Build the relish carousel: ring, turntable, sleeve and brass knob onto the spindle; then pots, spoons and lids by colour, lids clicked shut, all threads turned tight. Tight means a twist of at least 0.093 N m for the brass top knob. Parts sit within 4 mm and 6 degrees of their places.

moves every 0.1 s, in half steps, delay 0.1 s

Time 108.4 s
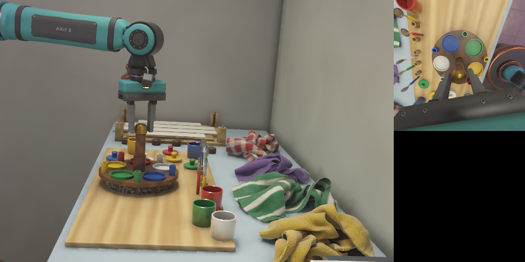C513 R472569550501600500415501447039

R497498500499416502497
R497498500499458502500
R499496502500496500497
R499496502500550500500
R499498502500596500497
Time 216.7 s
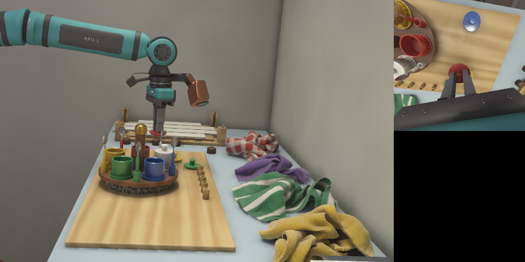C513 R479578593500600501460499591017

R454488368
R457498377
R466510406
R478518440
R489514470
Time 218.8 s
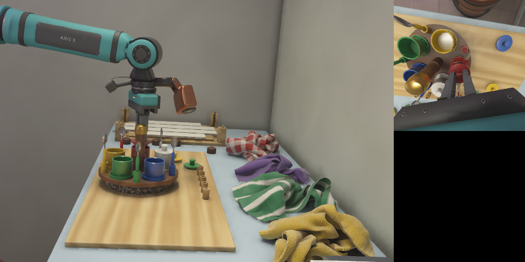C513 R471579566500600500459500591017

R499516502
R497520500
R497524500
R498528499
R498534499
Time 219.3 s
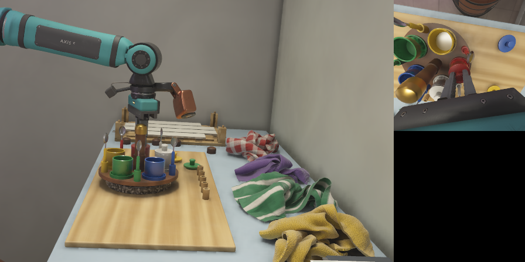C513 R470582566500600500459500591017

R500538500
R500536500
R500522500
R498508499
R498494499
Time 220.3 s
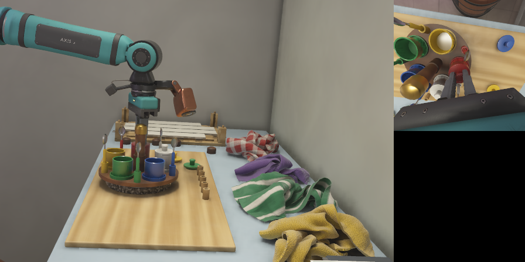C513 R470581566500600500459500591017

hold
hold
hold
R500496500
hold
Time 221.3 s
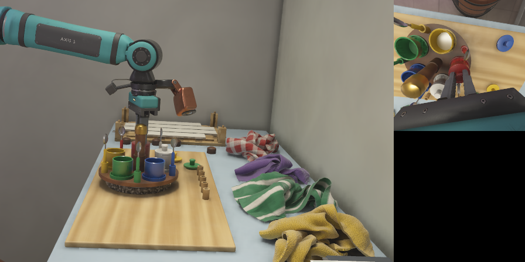C513 R471580566500600500459500591017

hold
hold
hold
R497504500
R497510500
R497510500
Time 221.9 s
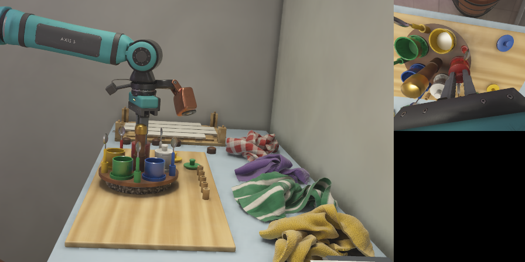C513 R471581566500600500459500591017

R499506502500500500511
hold
hold
hold
R497496500
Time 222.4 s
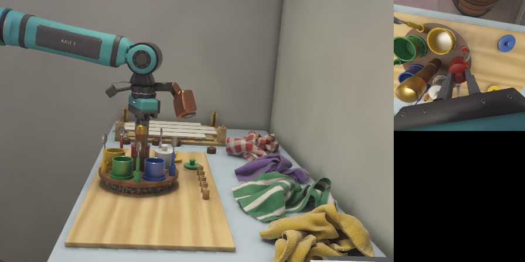C513 R471582566500600500459500591028

R497484500
R497470503
R498454524500502500500
R500448550500504500500
R506460586
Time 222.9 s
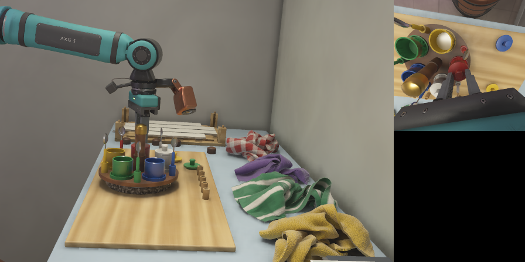C513 R471579567500600500460500592028

R518480612500504500500
R534502625500506500500
R549520625500506500500
R567534613501506498500
R580546601501506498500
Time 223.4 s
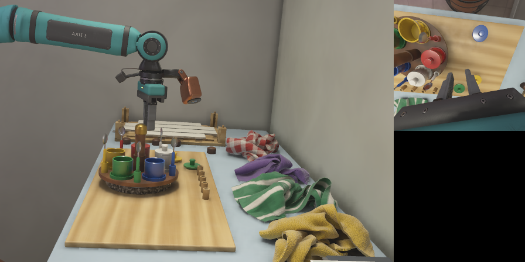C513 R475575588500600499463500593028

R584558583501506498500
R579564564500506500500
R558558543
R536546522501504498500
R515526510501502498500
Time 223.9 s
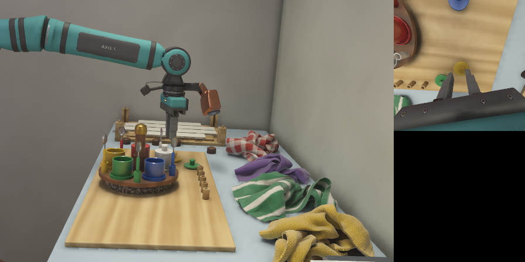C513 R491587605499600499467501594028

hold
R500504500
hold
R498498499
hold
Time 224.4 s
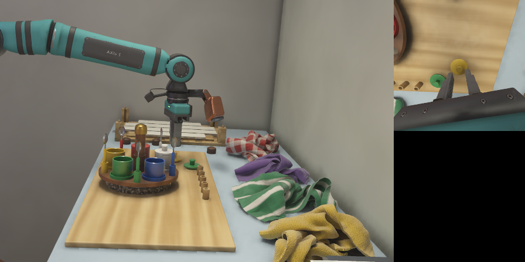C513 R493591606500600500468500595028

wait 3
R497498497
hold
hold
R498496499
hold
hold
R498510499
R498524499
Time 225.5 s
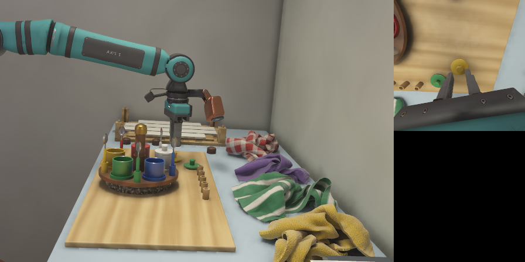C513 R493591606500600500468500595028

R498542499
R498552499
R497546500
R497532500
R497516500
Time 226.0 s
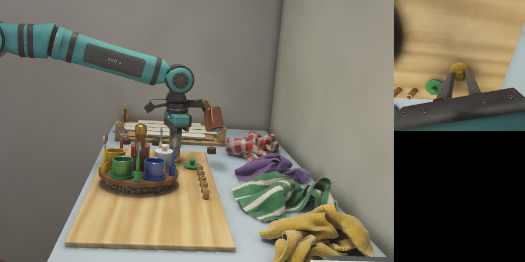C513 R493600606500600500468500595028

hold
hold
R498498499500500500472
hold
hold
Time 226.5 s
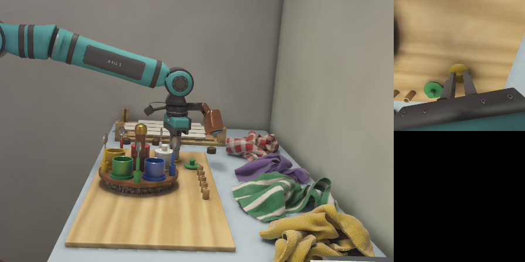C513 R493601606500600500468500595017

hold
R498496499
R498484499
R497466497
R491436489
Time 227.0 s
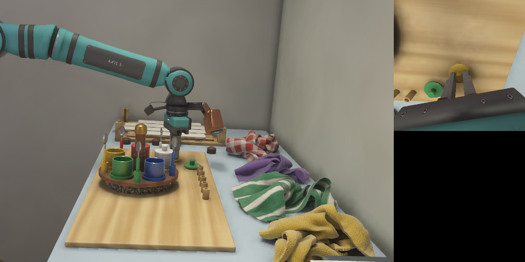C513 R493599606500600500468500595017

R482410477
R467396459
R454390440
R442396426
R436400415
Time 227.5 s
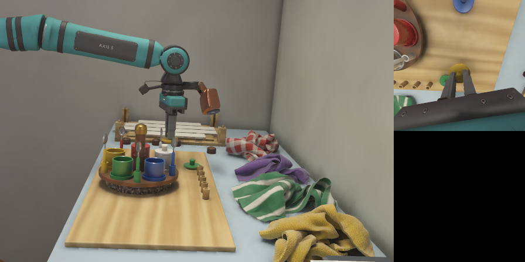C513 R488582599500600500468500595017

R432410409
R429418404
R424428400
R421436398
R418452395
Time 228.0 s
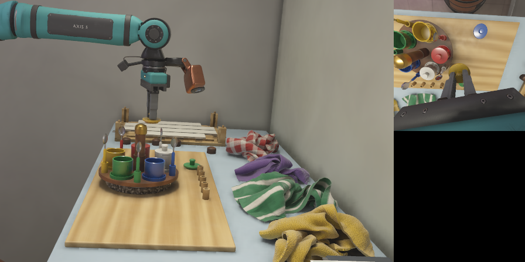C513 R474565580500600500468500595017

R418470392
R421504395
R425536403
R442572426
R459592450
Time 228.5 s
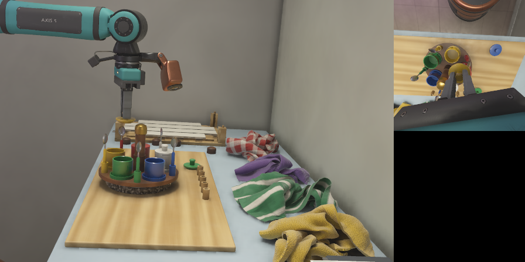C513 R459564558500600500468500595017

R478586474
R489564488
R495534496
hold
hold
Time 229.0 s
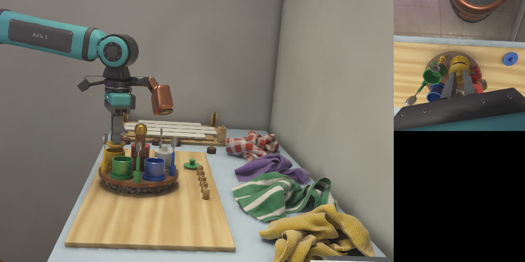C513 R455578553500600500468500595017

hold
hold
R497498500
hold
R496500502
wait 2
R499498502
hold
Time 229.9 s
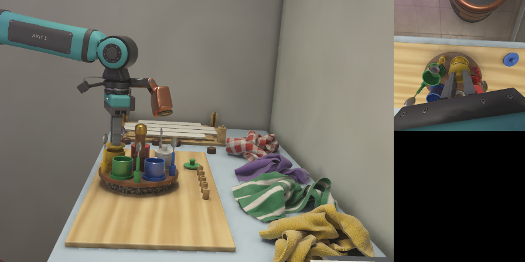C513 R455579554500600500468500595017

hold
R499504502
R499510502
R499516502
R499518502
R497520500
R497524500
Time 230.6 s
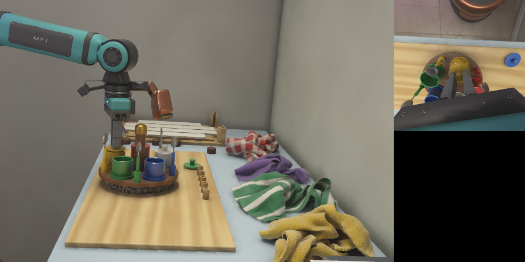C513 R455581554500600500468500595017

R498530499
R498536499
R500540500
R500536500
R500522500
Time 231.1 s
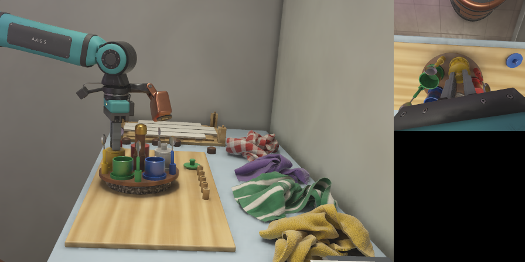C513 R455583554501600500468501595017

R500506500
R500494500
R500484500
R497482500
hold
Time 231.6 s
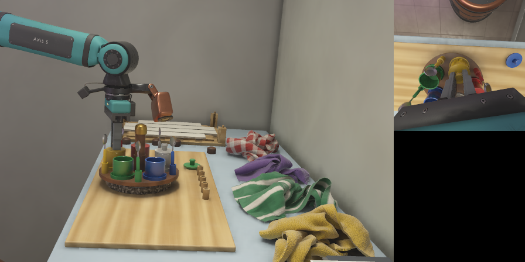C513 R455582554499600500468500595017

hold
hold
hold
hold
hold
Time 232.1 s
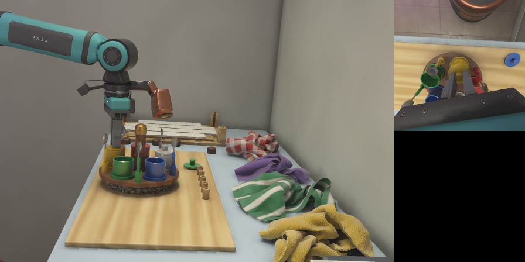C513 R455581554500600500468500595017

hold
hold
hold
hold
R499504502
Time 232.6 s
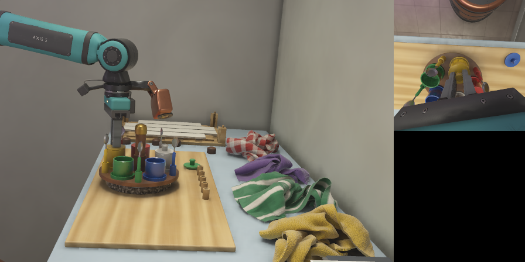C513 R455581554500600500468500595017

R499510502
R499510502
R499506502500500500512
hold
hold
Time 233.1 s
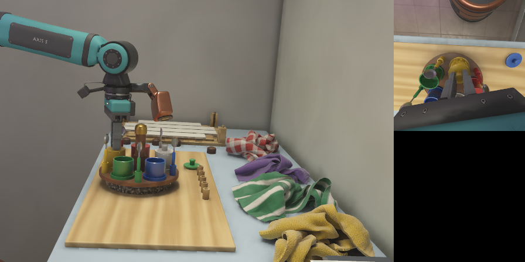C513 R455582554500600500468500595029

hold
R497496500
R497484500
R495470503
R485454518
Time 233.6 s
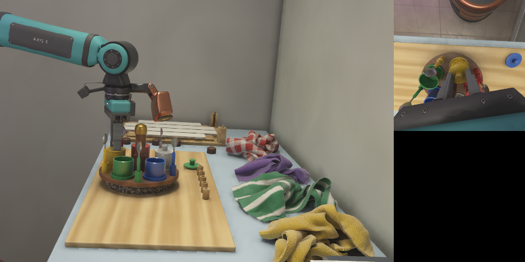C513 R455581554500600500468500595029

R469448540
R452460572
R443480599
R448502621
R462520630
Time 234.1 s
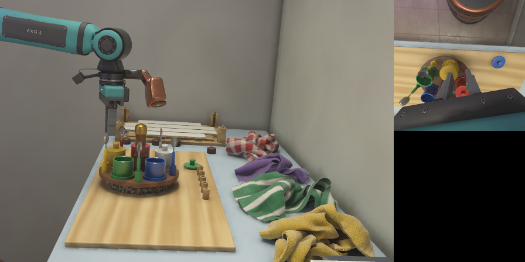C513 R448574566500600499468501595029

R482536634
R500548631
R515558619
R522564602
R521560572
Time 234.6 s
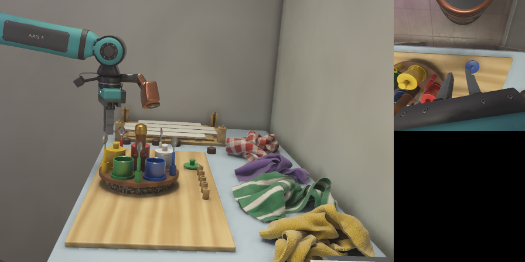C513 R445581589500600499468501595029

R514548543
R507530519
hold
hold
hold
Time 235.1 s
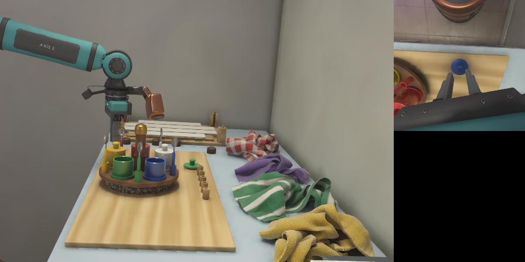C513 R448591599500600499468500595029

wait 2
R497510500
R497522500
R497542500
R498552499
R498548499
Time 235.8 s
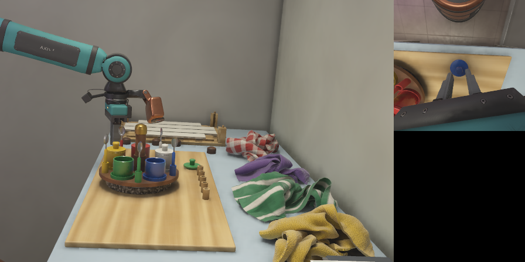C513 R448594599500600500468500595029

R498534499
hold
hold
hold
R499498502501500498472
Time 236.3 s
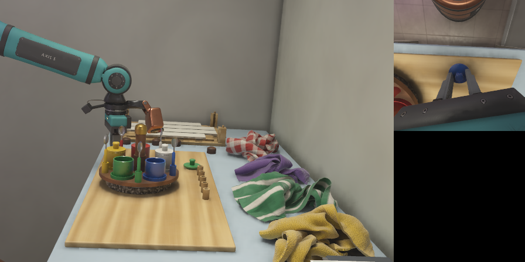C513 R448601599500600500468500595029

hold
hold
R498498499
R498496499
R498484499
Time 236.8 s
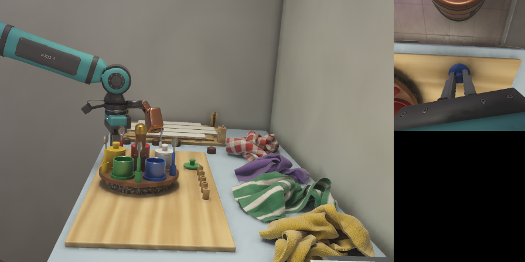C513 R448601599500600500468500595017

R498466499
R501430496
R503400490
R512378473
R522372456
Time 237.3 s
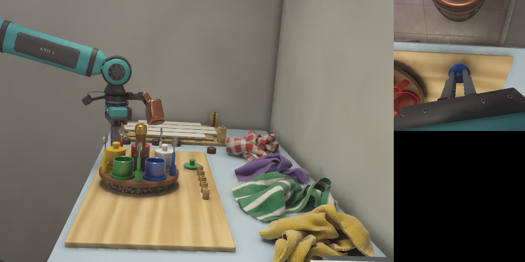C513 R449592598500600500468500595017

R532378433
R541390417
R548404402
R553416393
R557426386
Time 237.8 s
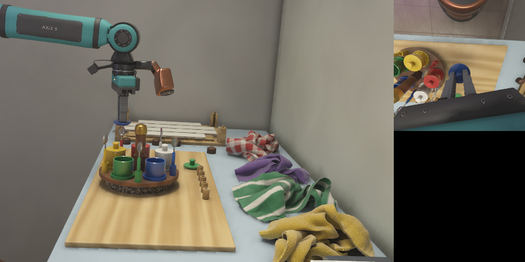C513 R456569586500600501468499595017

R561436381
R564448377
R564460374
R565478372
R564500374
